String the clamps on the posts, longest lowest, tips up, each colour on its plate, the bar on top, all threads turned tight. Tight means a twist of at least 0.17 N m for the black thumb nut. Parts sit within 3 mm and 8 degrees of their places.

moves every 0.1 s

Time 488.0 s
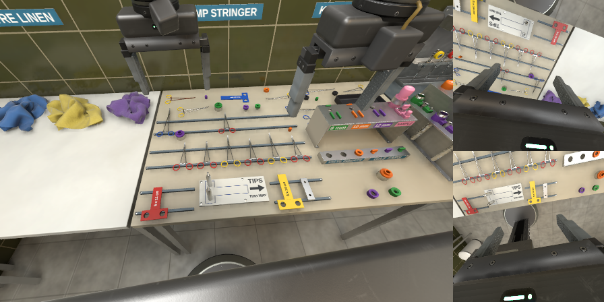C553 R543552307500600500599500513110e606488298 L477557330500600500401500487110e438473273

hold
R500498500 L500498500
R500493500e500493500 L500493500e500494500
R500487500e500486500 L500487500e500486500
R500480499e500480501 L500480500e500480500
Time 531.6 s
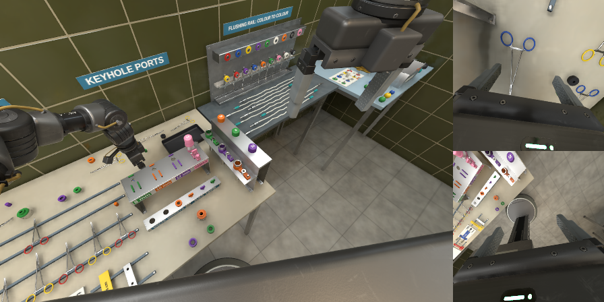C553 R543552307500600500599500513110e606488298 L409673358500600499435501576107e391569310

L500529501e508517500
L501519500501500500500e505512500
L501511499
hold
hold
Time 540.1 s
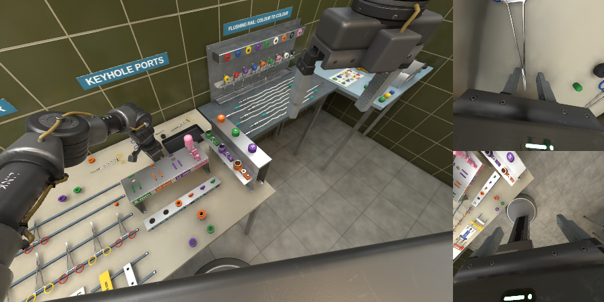C553 R543552307500600500599500513110e606489299 L422680368500600500425500567027e410578316

L500501500500500500466
hold
hold
hold
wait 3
L499499501500501500500
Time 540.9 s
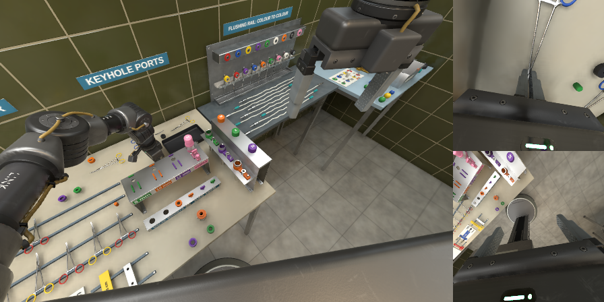C553 R543552307500600500599500513110e606489299 L422680368500600500426500567006e410578316

L498498501500503500500
L495498503500507500500
L493498504500510500500
L493499505500512500500
L493499504500511500500
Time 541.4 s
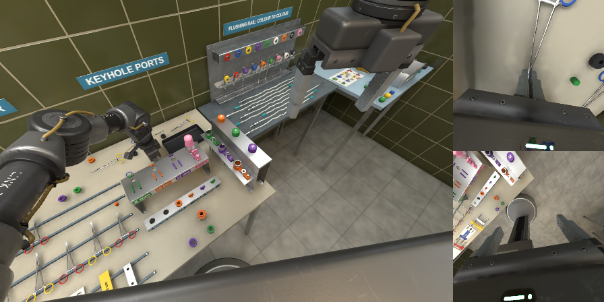C553 R543552307500600500599500513110e606489299 L420679369500600500437500577006e411578317

L494501503500508500500
L497502502500505500519
hold
L500500500
hold
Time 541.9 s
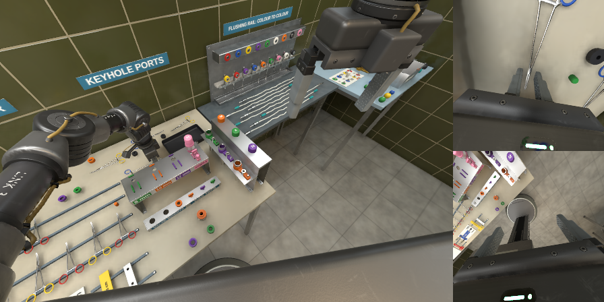C553 R543552307500600500599500513110e606489299 L418680370500600500442500581025e412578317

hold
hold
L500499500
L500493499
L498486498500500500512
L492475494
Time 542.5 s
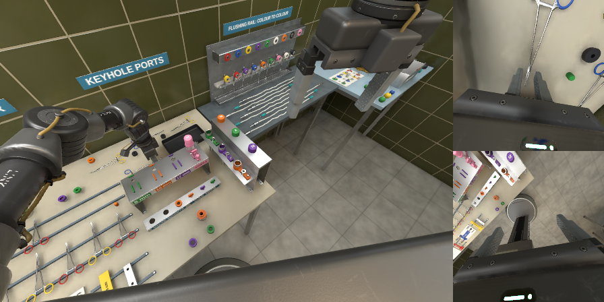C553 R543552307500600500599500513110e606489299 L418676369500600500442500581030e410576317

L484468488500500500522
L475465482e456466488
L470469478500500500506
L473476480
L478481484
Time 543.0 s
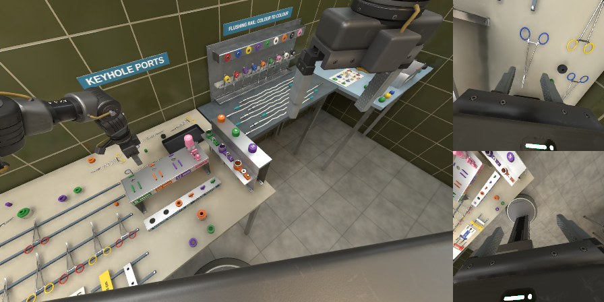C553 R543552307500600500599500513110e606489299 L405661361500600501442499581053e390562311

L487487489
L492492494
L496496497
L498499499500500500503
hold
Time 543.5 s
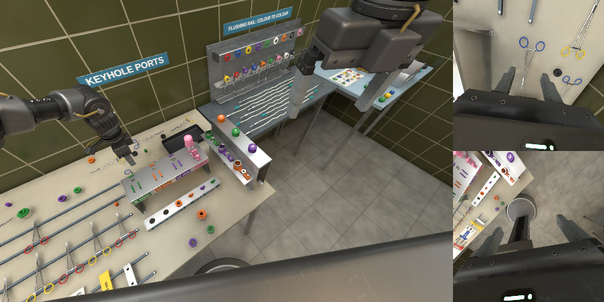C553 R543552307500600500599500513110e606489299 L402658358500600500442500581053e385558307

hold
hold
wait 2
L500507499500500500494
L500516499500500500484
L500530499
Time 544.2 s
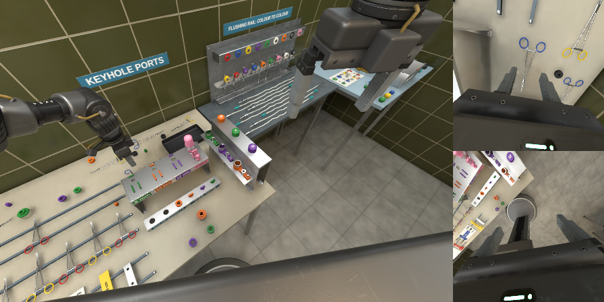C553 R543552307500600500599500513110e606489299 L402661358500600500441500581040e385561308

L500539500
L500540499
L500535500500500500500
L500524500
L500514500
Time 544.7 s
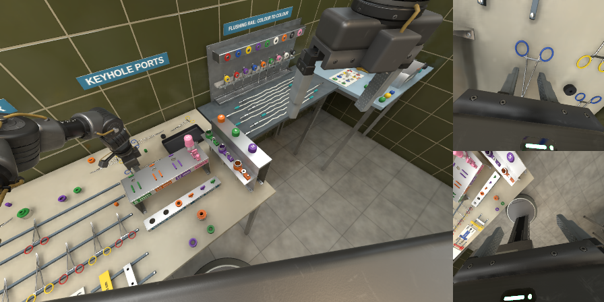C553 R543552307500600500599500513110e606489299 L402679358500600500442500581040e390573309

L500506500
hold
hold
hold
L500501500500500500477
hold
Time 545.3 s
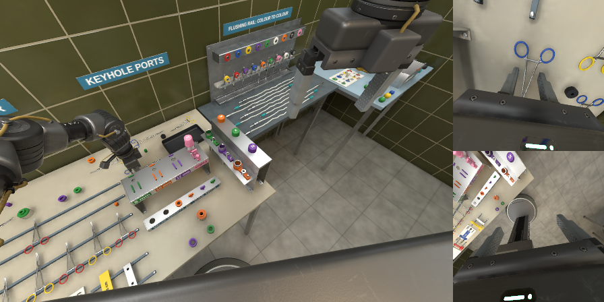C553 R543552307500600500599500513110e606489299 L402680358500600500442500581034e391574309

hold
hold
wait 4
L500494500
L500484500e495485501
L500467500
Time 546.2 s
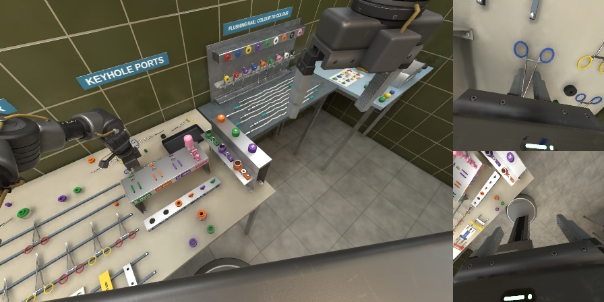C553 R543552307500600500599500513110e606489299 L402677358500600500442500581020e390572309

L500452499
L499439495
L497435486
L492446468e465460474
L487462450e459470464
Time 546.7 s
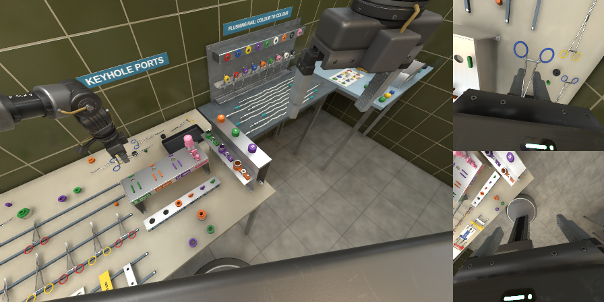C553 R543552307500600500599500513110e605489299 L400649352500600501442499581020e377552302

L484480436e454483455
L483493430e456494451
L483499427e459499448
L483501428e463501446
L483500427
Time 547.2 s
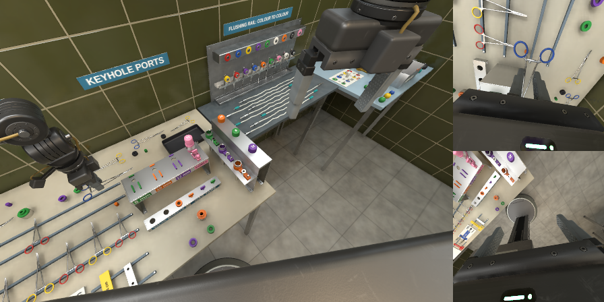C553 R543552307500600500599500513110e606489299 L392644318500600501442499581020e356548277

L484501428
L483502427
L483504428
L483507429
L484509430
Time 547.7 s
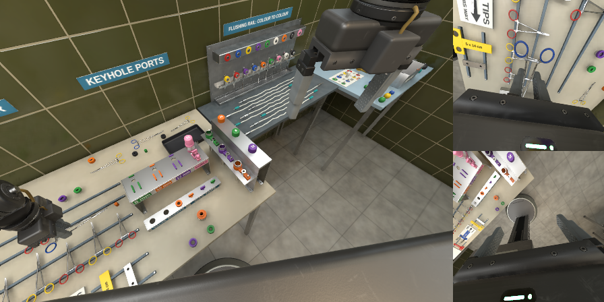C553 R543552307500600500599500513110e606489299 L383646281500600501442500581020e343554243

L485510430499501500500
L485510431
L484510431e513505411
L484510432e521492415
L484509436
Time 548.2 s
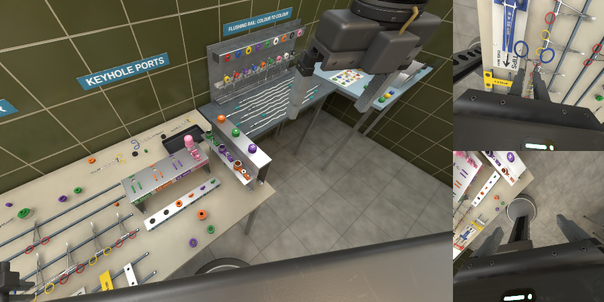C553 R543552307500600500599500513110e606489299 L375651246501600500442501582020e346559198

L486507446
L490506457
L492506466
L494505477
L497503486
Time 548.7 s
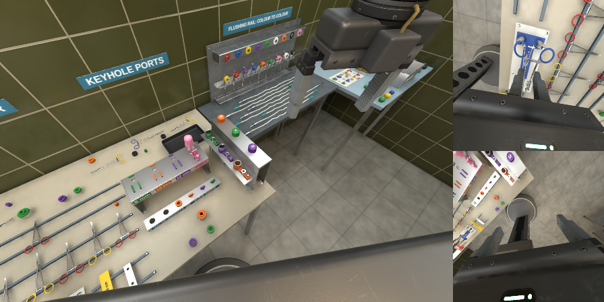C553 R543552307500600500599500513110e606489299 L369654225500600500442500582020e359555173

L499501493e507503491
Le503503496
hold
hold
hold
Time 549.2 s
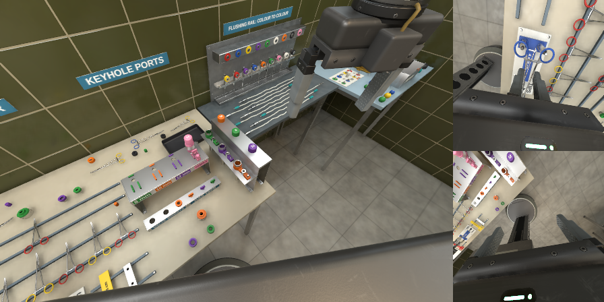C553 R543552307500600500599500513110e606489299 L369654223500600500442500582020e361555170

L500507501500499500500
L500515501
L499527500
L500536500e496521505
L500537500e498525506
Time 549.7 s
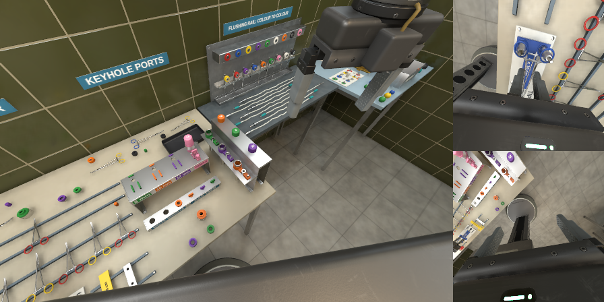C553 R543552307500600500599500513110e606489299 L369665223500600500442501581020e359561173

L500532500e499522505
L500522500e499514503
L500513500e499507502
L501506500e499503502
L501502500500499500511
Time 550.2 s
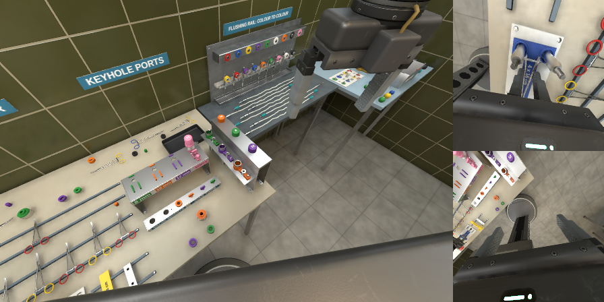C553 R543552307500600500599500513110e606489299 L369676223500600500442500581020e358568175

hold
hold
hold
hold
hold
L500493500
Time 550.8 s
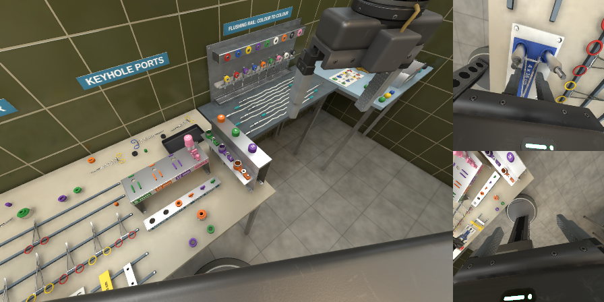C553 R543552307500600500599500513110e606489299 L369675223500600500441500581031e358568175

L500484500500500500507
L500470500
L498458501500499500513
L490453506500495501500e502475494
L480457512500490500500
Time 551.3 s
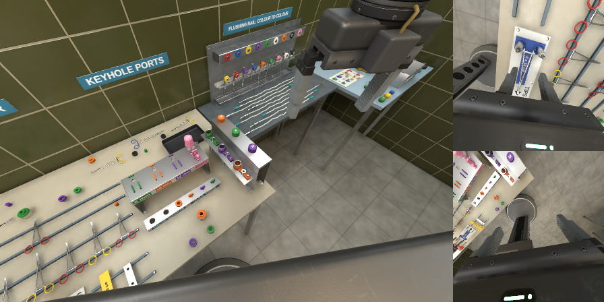C553 R543552307500600500599500513110e606489299 L366657225500600500438500578044e359558173

L468474519500485500500
L458489525500480500503
L453499529500477500500e483504527
L450501531500476500500e482507530
L450501530500476500500e482507533
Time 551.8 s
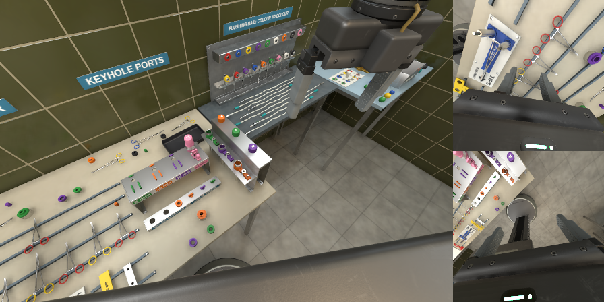C553 R543552307500600500599500513110e606489299 L344653238500600500413500550047e353556183

L451500530500476500503e483505535
L451500530500475501500
L450501530500475501500
L450502530500476501500
L450502530500476501503
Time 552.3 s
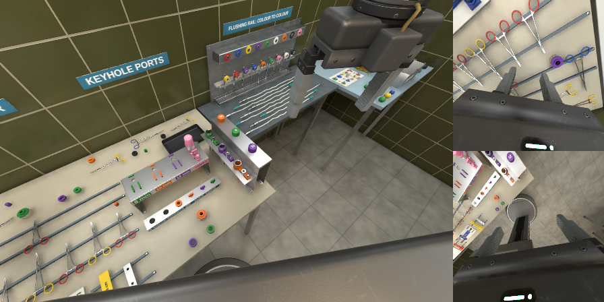C553 R543552307500600500599500513110e606489299 L319653254501600500400501508053e345557203

L450501530500476501500
L452501529500477501500
L456501526500479501500
L462501523499481501500
L468501518499485500500
